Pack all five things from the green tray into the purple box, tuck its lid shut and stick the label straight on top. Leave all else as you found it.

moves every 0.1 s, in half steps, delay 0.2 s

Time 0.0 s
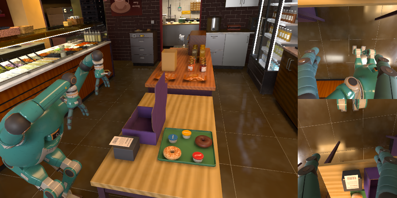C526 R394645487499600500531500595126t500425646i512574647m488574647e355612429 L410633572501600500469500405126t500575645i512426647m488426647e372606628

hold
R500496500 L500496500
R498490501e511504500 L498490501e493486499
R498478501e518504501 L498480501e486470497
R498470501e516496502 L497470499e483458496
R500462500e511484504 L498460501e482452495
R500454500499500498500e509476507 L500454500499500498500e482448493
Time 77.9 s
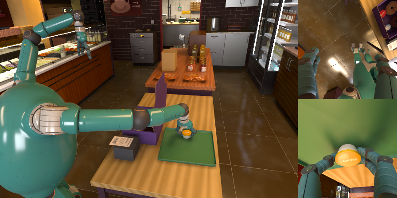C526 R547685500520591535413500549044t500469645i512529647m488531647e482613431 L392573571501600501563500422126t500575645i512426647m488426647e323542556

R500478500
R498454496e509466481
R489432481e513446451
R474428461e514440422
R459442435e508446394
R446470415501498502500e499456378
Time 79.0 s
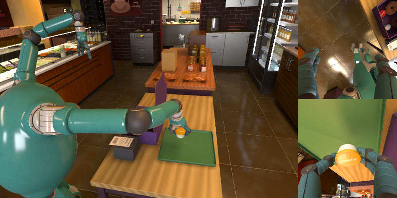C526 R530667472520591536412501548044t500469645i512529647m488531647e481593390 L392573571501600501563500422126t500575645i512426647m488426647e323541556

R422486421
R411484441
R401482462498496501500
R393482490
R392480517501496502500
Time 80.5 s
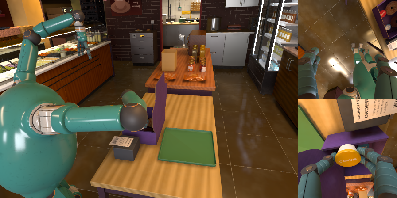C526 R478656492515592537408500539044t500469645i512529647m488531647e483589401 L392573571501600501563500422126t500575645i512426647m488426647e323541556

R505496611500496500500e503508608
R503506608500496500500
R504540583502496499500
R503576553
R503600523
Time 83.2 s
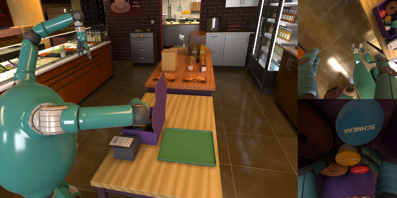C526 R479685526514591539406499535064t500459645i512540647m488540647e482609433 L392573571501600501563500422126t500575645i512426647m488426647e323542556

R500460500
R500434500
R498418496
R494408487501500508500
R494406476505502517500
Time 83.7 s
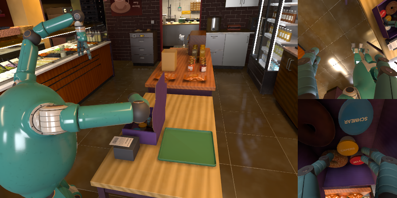C526 R479673526514591539406499535064t500459645i512540647m488540647e483602432 L392573571501600501563500422126t500575645i512426647m488426647e323542556

R490414467509504526500
R487426460511504530500e506472434
R485436456512502532500e503478431
R485436456512502532500
R487438455510504533500
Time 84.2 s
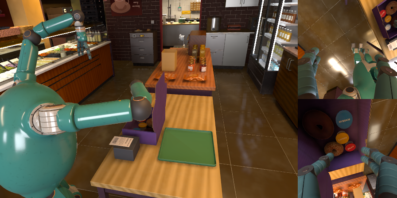C526 R476651518494589546410476536064t500459645i512540647m488540647e485594416 L392573571501600501563500422126t500575645i512426647m488426647e323542556

R486442458510504533500
R490454467509502526500
R492468477507502517500
R495486489504500509500
hold
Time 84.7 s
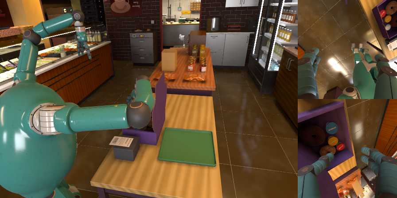C526 R473637508475581554420452536064t500459645i512540647m488540647e484592402 L392573571501600501563500422126t500575645i512426647m488426647e323542556

R501500502
hold
R500500500
L501500502502500499500
L501500506504502498500
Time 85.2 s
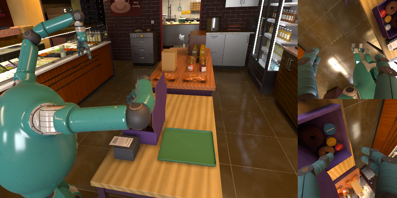C526 R472636508474580554421450535064t500459645i512540647m488540647e484592401 L392573571501600501563500422126t500575645i512426647m488426647e323542556

L503502512507502495500
L504504520509504492500
L506504528513506490500
L506504534518508490500e481498497
L507504541521512489500e479498496
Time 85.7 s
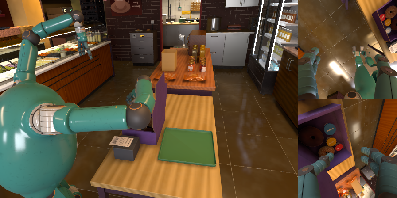C526 R472636508474580554421450535064t500459645i512540647m488540647e484592401 L393574575506599508560503420126t500575645i512426647m488426647e321542557

L509502546526514484500e473500499
L510502554530516483500e468506503
L511494556534520483500e468504501
L512494558537524484500e467508504
L515488559541528484500e462510503
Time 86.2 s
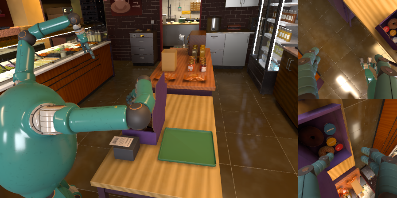C526 R472636508474580554421450535064t500459645i512540647m488540647e484592401 L396573590524591533548518414126t500575645i512426647m488426647e314543556

L517484558544530485500e460512504
L519480555548534486500e460514504
L521478550554538488500e459518505
L524472540556542489500e457524508
L526464530559546490500e456526510
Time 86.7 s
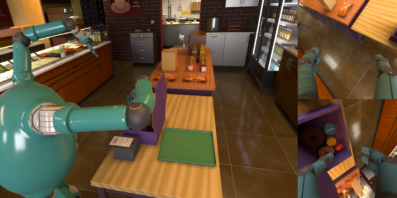C526 R472636508474580554421450535064t500459645i512540647m488540647e484593401 L402568606548566557525552418126t500575645i512426647m488426647e304546557

L528460520561548491500e457530512
L528456510568548490500e459532511
L526456500570548489500e462536512
L524448490574548490500e463540516
L516444482579546492500e469544518
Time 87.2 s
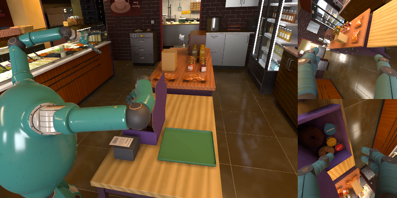C526 R472637508474580554421450535064t500459645i512540647m488540647e484593401 L409557609576529558504588452126t500575645i512426647m488426647e293554560

L510446478584544492500e473546518
L505452476589540494500e479548522
L501456471597536497500
L495468469602530499500
L497488464606526502500
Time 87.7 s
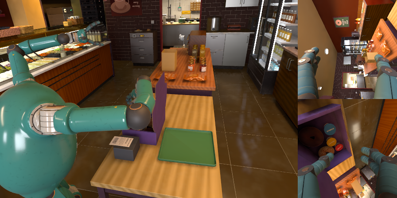C526 R472636508474580554421450535064t500459645i512540647m488540647e483592401 L412541601595485526504592539126t500575645i512426647m488426647e286565565

L501500458611524504500
L504516455613522505500e512532523
L508534453613522505500e517530525
L511546454613522503500e522528525
L512556453611524504500e528520525
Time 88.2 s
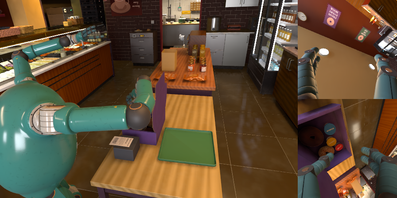C526 R472636508474580554421450535064t500459645i512540647m488540647e484593401 L413544589597482486517515598126t500575645i512426647m488426647e288575571

L515576459607526506500e527516521
L512580462603530506500e530510520
L511588469599532507500e535508520
L505588476595536509500e538502518
L500588485589538509500e536496517
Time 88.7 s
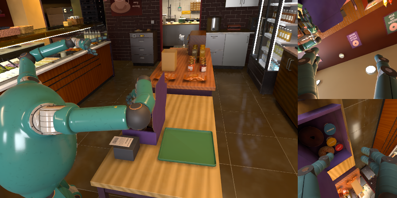C526 R472636508474580554421450535064t500459645i512540647m488540647e484593401 L416566579590516459540432561126t500575645i512426647m488426647e296579577

L498588494584538512500e534492514
L494584502578538514500e535490511
L489574509572540515500e533492510
L486562517565538515500e531486506
L484560522558536518500e531488506
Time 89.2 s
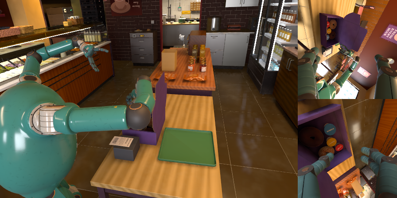C526 R473636508474580554421450535064t500459645i512540647m488540647e484592401 L415587578572554457557418491126t500575645i512426647m488426647e305577580

L480544524553534516500e525482502
L479544527547532519500e528486503
L479528527542530517500e520484500
L481522526536526517500e517486499
L482520523529520516500e518490501
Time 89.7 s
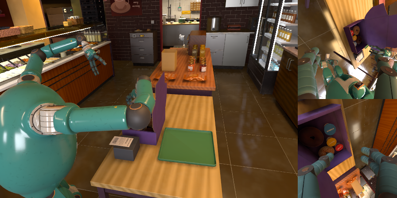C526 R472636508474580554421450535064t500459645i512540647m488540647e484592401 L409600585549582471557445439126t500575645i512426647m488426647e312574581

L485510522523516514500e513490499
L488506518518514512500e510488498
L490504513512510508500
L492504508509506505500
hold
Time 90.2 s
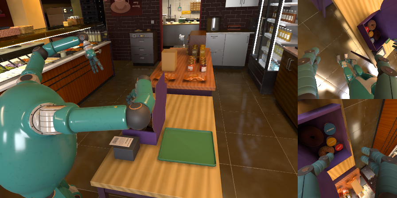C526 R472637508474580554421450535064t500459645i512540647m488540647e484593402 L405604591535592482552465422126t500575645i512426647m488426647e315571581

L498500501
hold
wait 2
B500502498
B501504494
B501507490
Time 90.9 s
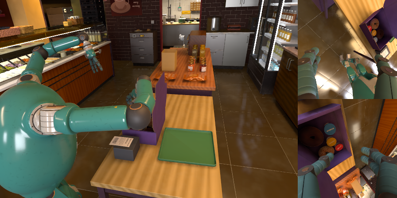C526 R472636508474580554421450535064t500459645i512540647m488540647e483592401 L405604591535592484551467420126t500575645i512426647m488426647e315571581

B501511486
B502514482
B503517478
B503520474
B503522470
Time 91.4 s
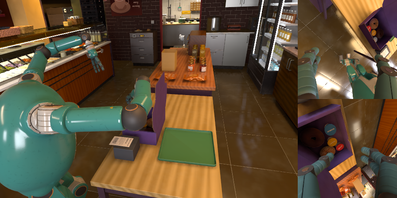C526 R472636506476580556422450539064t500459645i512540647m488540647e477592400 L408604594534592482547467418126t500575645i512426647m488426647e320571589

B503524467
B504527464
B505530461
B505532458
B505533455
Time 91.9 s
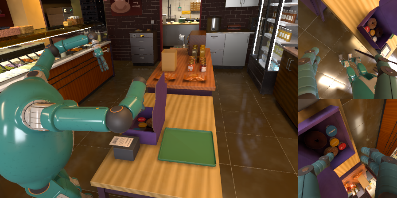C526 R471636504484580558428450549064t500459645i512540647m488540647e463592397 L420603599531592478535467412126t500575645i512426647m488426647e330571605

B506534453
B506536452
B506537450
B506538449
B507539448
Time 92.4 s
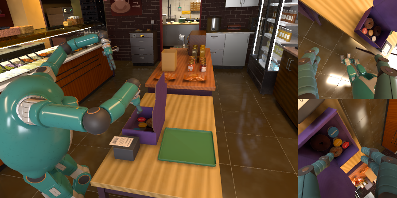C526 R470636501494580560437450560064t500459645i512540647m488540647e442593397 L434604602527592473521467408126t500575645i512426647m488426647e349571625

B507540447
B507540447
B507540447
B507539447
B506538448
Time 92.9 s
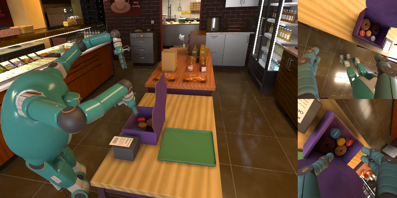C526 R467636497507580560451450572064t500459645i512540647m488540647e420593401 L454604605521592468501467406126t500575645i512426647m488426647e373571643

B506538449
B506537450
B506536452
B506534454
B505533457
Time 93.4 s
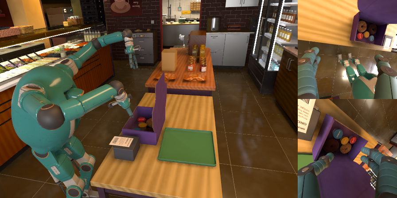C526 R464636495518580558466450580064t500459645i512540647m488540647e399592409 L471604602514592465483467407126t500575645i512426647m488426647e399571656

B505531459
B504529461
B504526465
B504524468
B503521472
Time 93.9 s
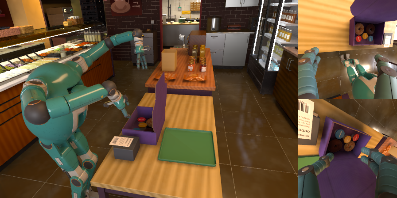C526 R461636493526580554478450584064t500459645i512540647m488540647e384593418 L485604599509592463469467411126t500575645i512426647m488426647e421571662

B502518475
B502516479
B502513483
B502510487
B501506491
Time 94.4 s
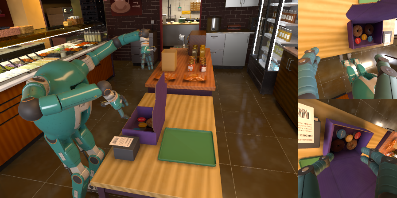C526 R459636492531580552485450585064t500459645i512540647m488540647e376592425 L492604595506592462462467414126t500575645i512426647m488426647e435571664

B500503495
hold
hold
hold
hold
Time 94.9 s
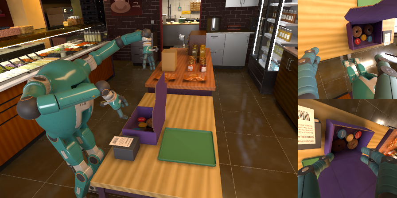C526 R459636492532580551487450586064t500459645i512540647m488540647e375592426 L493604594505592462460467415126t500575645i512426647m488426647e437571664

R514488492498498501500t500492500i500508500m500508500 L507502495500502500500t500492500i500509500m500509500
R530474483497496499500t500489500i500511500m500511500 L512502488497504499500t500488500i500512500m500512500
R550458474495492498500 L524504479497508497500t500489500i500511500m500511500
R562448467493490499500 L532506469496512495500t500491500i500511500m500511500
R570440461491488500500 L551508452492518492500t500493500i500511500m500511500
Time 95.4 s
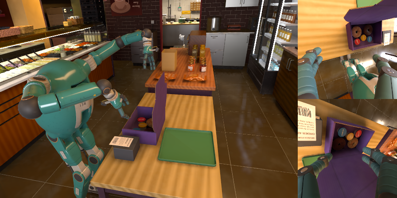C526 R464631489531581550484452586082t500450645i512549647m488549647e379592428 L496604592505592461457466416110t500564646i512437647m488437647e440571662

R573440457490488498500 L567508438488522492500t500494500i500510500m500510500
R576438458492488497500e567468554 L573510433488524492500t500494500i500504500m500504500
R576438458492490497500 L570512435490524491500i500499500m500499500
R568448466490492498500 L558514442490520491500t500496501i500507500m500507500
R562462471491492500500 L548520449492516492500t500501500i500502500m500502500
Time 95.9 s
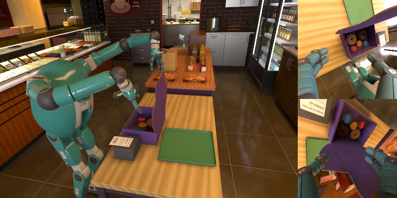C526 R484615478526584548474459587085t500448645i512550647m488550647e397585441 L513606576502588452439463430090t500555646i512448647m488448647e452575645

R549488487495494498500 L533528455495510493500t500498500i500502500m500502500
R534520507 L517540460496506495500t500482499i500512500m500512500
R525546517497502499500 L506550465t500499500i500499500m500499500
R518550523 L503552466t500502499
R515546524 L501546471
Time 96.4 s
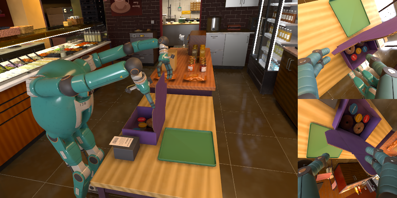C526 R496615477525585546469462587085t500448645i512550647m488550647e409583455 L520615564501585448431463438071t500544646i512456647m488456647e458581633

R512538519 L499538478
R507522512 L499522487
R502508506 L500510496
hold
hold
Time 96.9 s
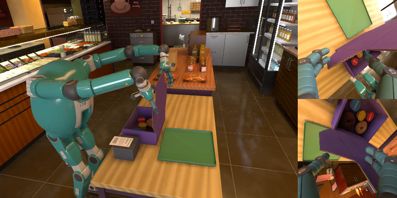C526 R498623481525586545470463588085t500448645i512550647m488550647e410588456 L521623559501585448431463437084t500551645i512450647m488450647e459585632

R500502500507510501500 L501494497496490506500
R501500497515520504500 L504488494490478511500e498492510
R498500496519526505500e481506471 L502488495488472512500
R495500498519528505500 L498492496489470514500
R491500500520530506500 L493494499489468516500
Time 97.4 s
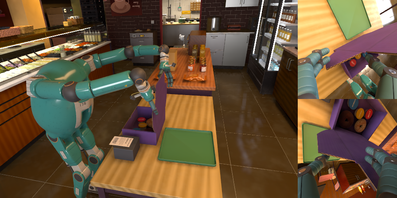C526 R498623481528583548479456587085t500448645i512550647m488550647e408589452 L521622558502583444440456433084t500551645i512450647m488450647e459584633

R488508503521530508500 L490504502492468517500
R486508504521530508500 L488506503494470516500
R485508505521530508500 L484508503496472515500
R483510507523528508500m500499500 L481510502494472516500
R486510508525526507500 L481512502490470517500m500500499
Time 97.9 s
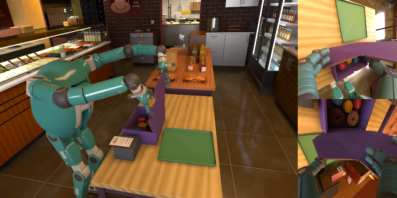C526 R495624482538575554508439579086t500448645i512550647m488552647e400593443 L518622558508579439470443423085t500552645i512450647m488450647e456583641

R488510507527526506500m500498500 L483514501486470519500
R489510509527524506500m500497500 L482514499485472520500
R490510511528522505500e470516476 L483512496482474519500t500499500m500499500
R490510511528520505500 L482510495480474520500
R492510512531516506500m500497500 L484510494478476520500
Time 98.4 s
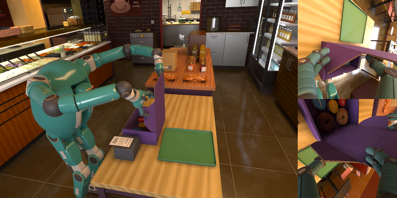C526 R492626484547564561527424559086t500448645i512550647m488551647e391598435 L514624558512572432499431427085t500552645i512450647m488450646e452584649

R495510513532514504500 L486510493476480519500m500499501
R498512516534508503500t500500501 L489510490471486519500t500499501
R500510515533502501500 L490508487469490520500m500500501
R503508516532498499500m500501500 L494508485469494518500
R504504514533496495500t500501500m500502500 L496504486467498514500m500502501
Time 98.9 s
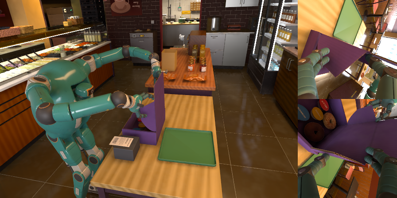C526 R491628487552546572535412532085t500448646i512551647m488549647e387607433 L510626556512557418523419447084t500550646i512450647m488448647e450590655

R506502513534494492500 L496502486464502511500m500502500
R506500513531492491500 L499498487465504509500t500502499
R505498511523492492500 L500496489468504507500m500503500
R503496507515494494500 L500496489472504506500
R502496504508498494500 L499498494482502503500m500504500
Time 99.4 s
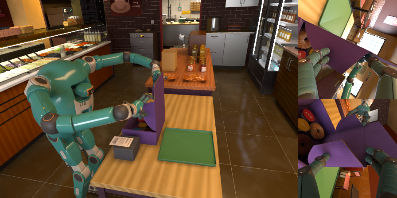C526 R491629490550525583530405510085t500448646i512551647m488550647e388620436 L510626553506533406531410470085t500551646i512450647m488447647e450604657

hold
Rt500502500 L499500498m500501500
R502500504
R501500502502498499500 L500502500497502499500
R499502498512498497500e502528510 L502504504486504504500i500500499
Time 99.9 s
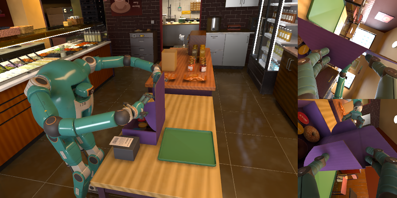C526 R492628490550519585528404506086t500448646i512551647m488550647e388622437 L509625552504524403532408479085t500552645i512449647m488450647e449608656

R499502492523498492500 L503504512475504507500
R496506486531496491500t500502500e502566530 L505508515467506510500m500499500e497554493
R497504482534494492500e508566538 L507506517465508511500
R498508481535494496500e516556543 L509506516465510515500i500500501
R502508484536492502500e522540545 L508508514468510516500i500500501
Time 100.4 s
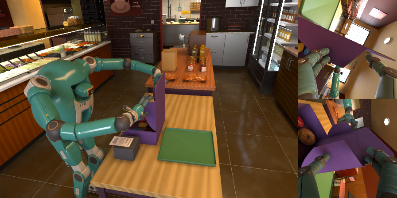C526 R491628487547500588523403487084t500449645i512551647m488550647e389634442 L510626555498503400537407497085t500552645i512449646m488450647e449618654

R507508486532492512500e528520540 L508508509476510519500
R510510489526490524500e530506533 L509508505485510522500
R514508492518490531500t500499500e530496528 L509506500494510522500
R514508496514490533500e529488522 L508506499499510522500
R514508498512492534500 L509504496501510523500
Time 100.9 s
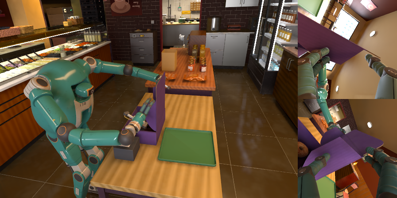C526 R493630484543484589538414466083t500450645i512551647m488550647e396638451 L513627558490484402554416509085t500552645i512450647m488449647e451626647

R515510500511492535500 L508506494505510522500
R514510503504490535500t500498500 L505506491511512519500
R513508505495490535500 L504504489517512514500
R508502509483492525500 L502502488522510506500
R505498511470494515500 L496500486525508498500
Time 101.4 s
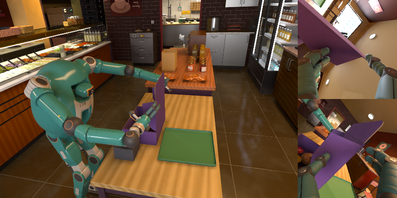C526 R496632483539490591564431465084t500449645i512551647m488550647e403630455 L514629557484487402567426499085t500552645i512450647m488449647e455623640

R501496513464496507500 L494498487526508491500i500498500
R497494514464494503500 L491494489525508487500
R491498515467492495500 L485496491522508480500
R485498515473492483500 L478498494516508471500
R473504514482492473500 L470504500505508467500
